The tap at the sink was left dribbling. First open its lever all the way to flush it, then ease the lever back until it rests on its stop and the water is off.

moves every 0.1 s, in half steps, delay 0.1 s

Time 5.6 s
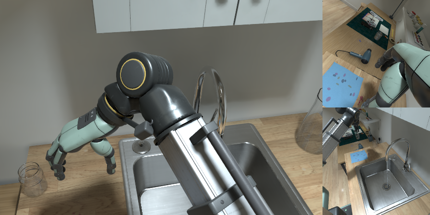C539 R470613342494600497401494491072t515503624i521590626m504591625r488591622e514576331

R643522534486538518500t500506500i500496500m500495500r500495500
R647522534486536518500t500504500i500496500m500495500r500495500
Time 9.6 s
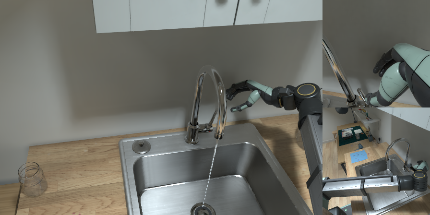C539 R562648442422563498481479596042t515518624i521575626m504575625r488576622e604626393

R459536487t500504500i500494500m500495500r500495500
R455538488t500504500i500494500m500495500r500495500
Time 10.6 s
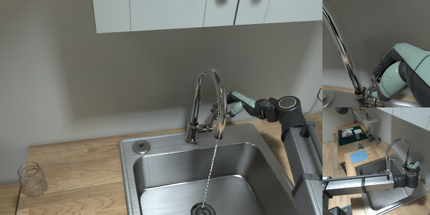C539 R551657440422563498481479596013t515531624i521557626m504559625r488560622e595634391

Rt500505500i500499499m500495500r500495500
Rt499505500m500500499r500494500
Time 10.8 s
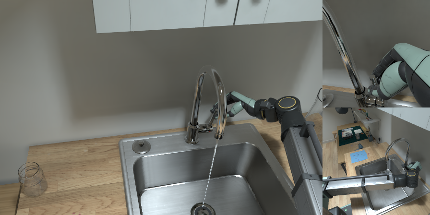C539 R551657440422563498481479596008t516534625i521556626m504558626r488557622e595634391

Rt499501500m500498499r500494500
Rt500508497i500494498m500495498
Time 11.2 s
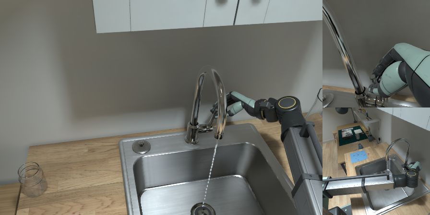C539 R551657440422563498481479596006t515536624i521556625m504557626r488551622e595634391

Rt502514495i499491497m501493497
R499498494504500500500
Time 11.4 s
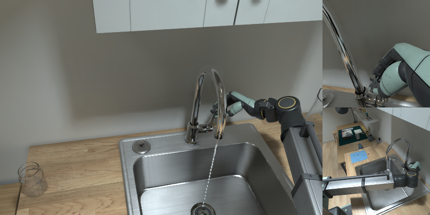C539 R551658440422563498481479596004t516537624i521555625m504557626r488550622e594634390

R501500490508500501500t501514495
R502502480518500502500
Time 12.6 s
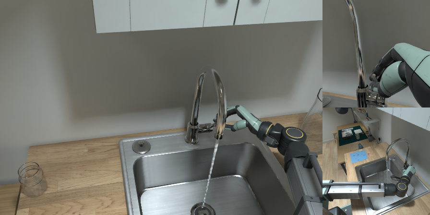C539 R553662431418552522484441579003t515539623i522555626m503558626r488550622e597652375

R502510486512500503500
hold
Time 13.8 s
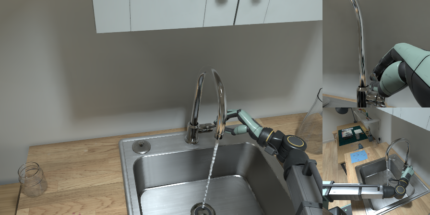C539 R553663430417550525485437576003t516540623i522556626m504560626r488550622e597653374

R496482520472500495500
R495478526470500494500
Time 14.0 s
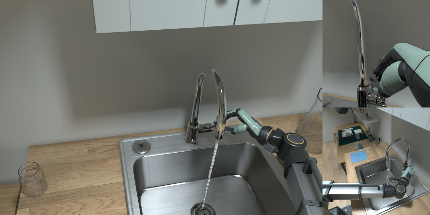C539 R553662431418552522484441579003t515537624i521553625m503557625r488550622e597651375

R494478530468500494500t503522492i499491496m501492497
R496476534468500494500
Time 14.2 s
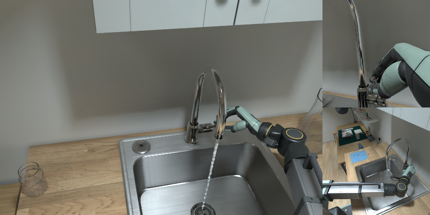C539 R552661432418555518483448583003t515534625i521550624m503555624r488550622e596647378

R496478534468500494500t503524490i499494497m501494498
R496480536468500494500
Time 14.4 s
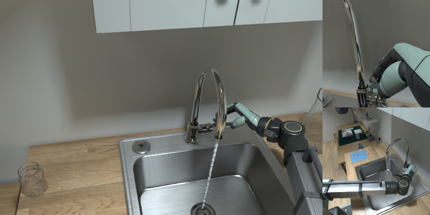C539 R552660434419557513482455587003t516534625i521551624m504555625r488550622e596643381

R495482538468502494500
R495484538467502494500
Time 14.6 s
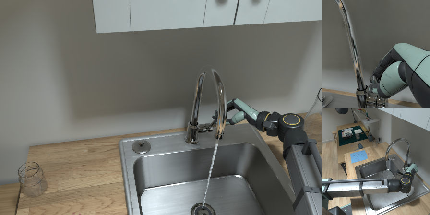C539 R551659436420560508481462591003t516535624i521552624m504555625r488550622e595640385

R495486538468502494500
R495488538470500494500t501522491i500492496
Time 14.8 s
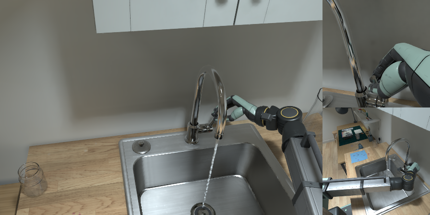C539 R551658439421561503481470593003t516535624i520552624m504555625r488550622e594637389

R496492536472500495500
R496492534474500495500
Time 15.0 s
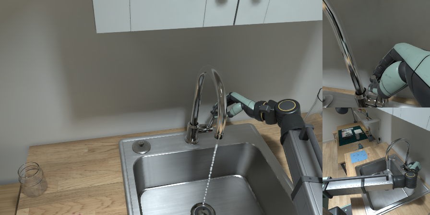C539 R550657441422563498480478595003t516536624i521552624m504555625r488550622e594634392

R496494530478502495500
R497496526480502496500
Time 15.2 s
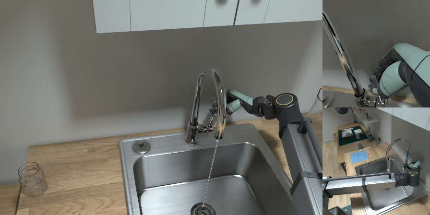C539 R550657443423563494480484597003t517536624i522552624m504555625r488550622e593632396

R497496522484502496500
R498496518488500497500
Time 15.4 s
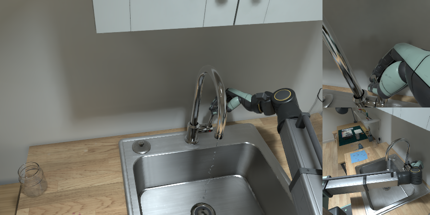C539 R550657444424564491480489597002t517536624i522552624m504555625r488550622e593631398

R498496514492500499500
R499498512494500499500
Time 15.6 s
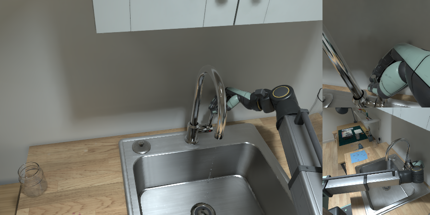C539 R549657445424564489480493598002t517535624i521551624m504554625r488550622e593630400

hold
R501496510
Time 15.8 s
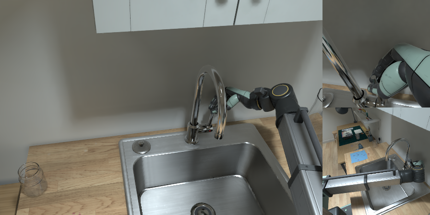C539 R549657445424564488479494598002t517535624i521550623m504553624r488550622e593630400

Rt499523491i499495498m500496498
hold
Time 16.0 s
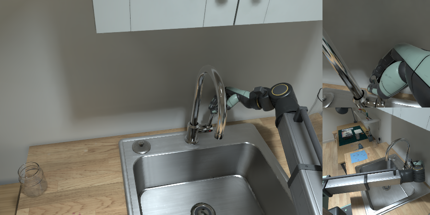C539 R549657445424564487479495598002t517534624i521550623m504553624r488550622e592630401

hold
R503498504t499512496i500497499m500498499
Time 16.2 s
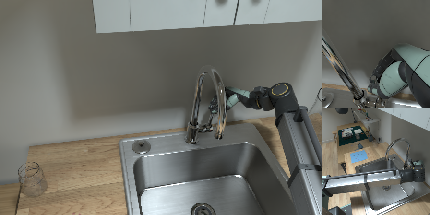C539 R549657445424564487479495598002t517534624i521550623m504553624r488550622e593630401

R504498502t501500500i501500500m501500500
R504496499t500499500m500501500r500501500
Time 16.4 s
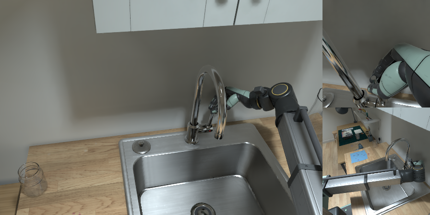C539 R549657445424564487479495598003t517534624i521550624m504553624r488550622e593630400

R505496495i500501500
R505490491t499501499m500501500r500502500
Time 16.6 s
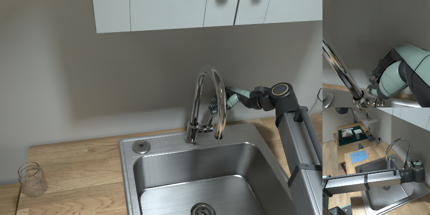C539 R549657446424564488480495598006t518531625i522551624m504554624r488551622e593630400

R507484491502500500500t499500499i499501499m500502500r500502500
R513470494504500500500t499496500i500504499m500506500r500506500
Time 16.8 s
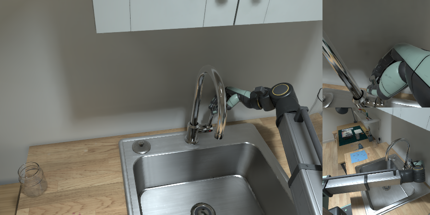C539 R550657445424564488480495598007t517532624i522554625m504555625r488552622e593629400

R519456494506500501500t499493500i500511500m500510500r500511500
R527438493508500501500t499491500i499516500m500513500r500515500
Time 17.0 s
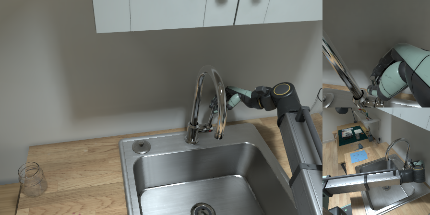C539 R551655445424564488480494598013t517530624i522558624m504559624r488555622e594627399

R534426488508500501500t499490500i499518500m500513501r500516500
R539420477510500501500t499490500i499513501m500512501r500510500
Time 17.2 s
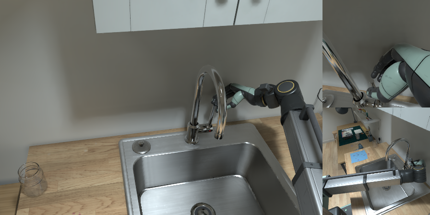C539 R553651445424564490480492598028t516524624i521568624m504567625r488565622e596624398

R543418463510500503500t499489500i500509501m500511500r500511500
R543426447510500503500t500489500i500508501m500511500r500512500
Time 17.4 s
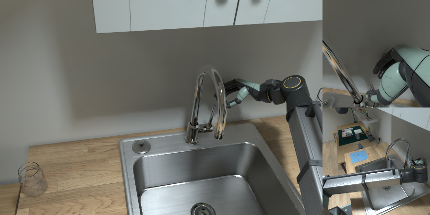C539 R556645443424564491480489597043t515518624i521577625m504575625r488572622e599619396

R541434433510500503500t500493500r500511500
R538446422510500501500i500504500
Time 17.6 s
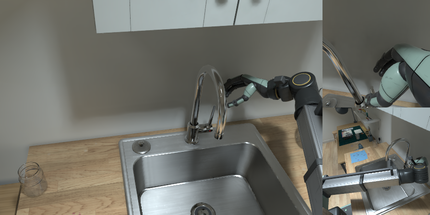C539 R560639440423564493480487597056t515511624i521582626m504582625r488581622e602615391

R534454418510500501500
R528464421510500501500
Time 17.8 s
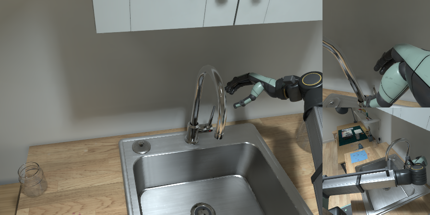C539 R563635434423563495480484597059t515509624i521584626m504584625r488584622e605613385

R523474430508500501500
R517482448
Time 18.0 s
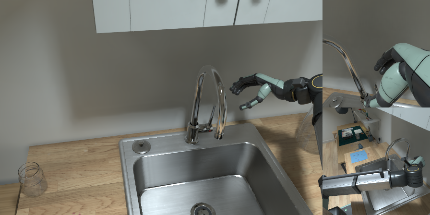C539 R565633428423563497481482596060t515509624i521584626m504584625r488585622e607612378

R511486463504498500500
hold
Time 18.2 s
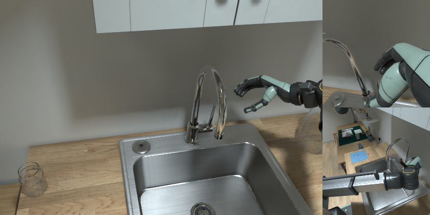C539 R566631424423563497481480596060t515509624i521584625m504584625r488585622e607611375

R503494488
hold
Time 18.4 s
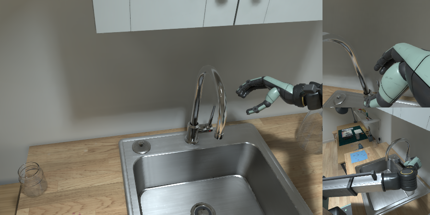C539 R567631423423563497480480596060t515509624i521584625m504584625r488585622e608611374

R499498496
hold
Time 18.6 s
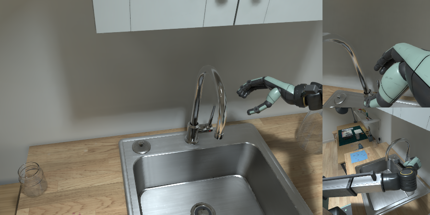C539 R567631422423563497480479596060t515509624i521584625m504584625r488585622e608611374

hold
hold
